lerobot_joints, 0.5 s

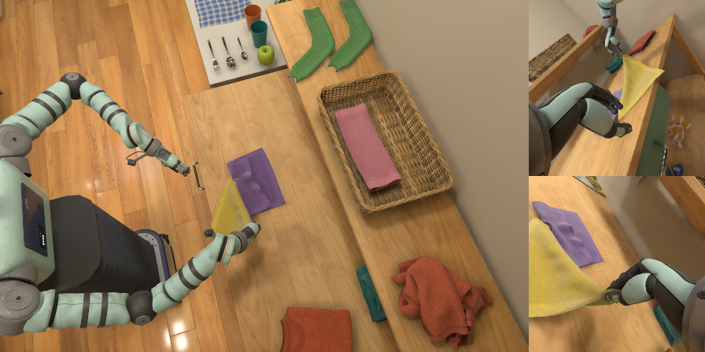R joints 58 23 -12 66 62 -87 18, 668 -170 932, 4 1 -100, 90 43 4, 0, tips 13 32 105, 18 40 105, 7 44 107. L joints 48 63 -55 118 52 -42 45, 491 129 909, 24 -21 -95, -70 64 -32, 28, tips 12 -19 105, 18 -59 105, 4 -60 106. Torso joints 249. Base. Camera 664 -467 2130, 8 37 -93, 96 -29 -4
{"right_j1.pos": 58.1, "right_j2.pos": 23.3, "right_j3.pos": -11.9, "right_j4.pos": 66.5, "right_j5.pos": 62.5, "right_j6.pos": -86.5, "right_j7.pos": 18.4, "right_grip.pos": 0, "right_thumb_x.pos": 12.5, "right_thumb_y.pos": 32.4, "right_thumb_z.pos": 105.3, "right_index_x.pos": 18.0, "right_index_y.pos": 40.1, "right_index_z.pos": 104.8, "right_middle_x.pos": 6.6, "right_middle_y.pos": 44.2, "right_middle_z.pos": 106.9, "left_j1.pos": 48.5, "left_j2.pos": 63.2, "left_j3.pos": -54.9, "left_j4.pos": 117.8, "left_j5.pos": 52.0, "left_j6.pos": -41.6, "left_j7.pos": 44.9, "left_grip.pos": 35, "left_thumb_x.pos": 12.3, "left_thumb_y.pos": -19.1, "left_thumb_z.pos": 104.9, "left_index_x.pos": 18.1, "left_index_y.pos": -59.3, "left_index_z.pos": 105.0, "left_middle_x.pos": 3.8, "left_middle_y.pos": -59.9, "left_middle_z.pos": 105.5, "t1.pos": 248.8, "forward.pos": 0.0, "left.pos": 0.0, "turn_left.pos": 0.0}

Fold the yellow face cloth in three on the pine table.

{"right_j1.pos": 58.2, "right_j2.pos": 23.3, "right_j3.pos": -11.9, "right_j4.pos": 66.1, "right_j5.pos": 62.5, "right_j6.pos": -86.5, "right_j7.pos": 18.3, "right_grip.pos": 0, "right_thumb_x.pos": 16.1, "right_thumb_y.pos": 61.1, "right_thumb_z.pos": 91.7, "right_index_x.pos": 15.3, "right_index_y.pos": 23.0, "right_index_z.pos": 95.5, "right_middle_x.pos": 4.2, "right_middle_y.pos": 32.5, "right_middle_z.pos": 100.3, "left_j1.pos": 48.6, "left_j2.pos": 63.1, "left_j3.pos": -55.0, "left_j4.pos": 117.6, "left_j5.pos": 52.1, "left_j6.pos": -41.6, "left_j7.pos": 44.8, "left_grip.pos": 35, "left_thumb_x.pos": 12.2, "left_thumb_y.pos": -19.1, "left_thumb_z.pos": 105.0, "left_index_x.pos": 18.1, "left_index_y.pos": -59.3, "left_index_z.pos": 105.0, "left_middle_x.pos": 3.8, "left_middle_y.pos": -59.8, "left_middle_z.pos": 105.5, "t1.pos": 248.6, "forward.pos": 0.5, "left.pos": -0.3, "turn_left.pos": 0.0}
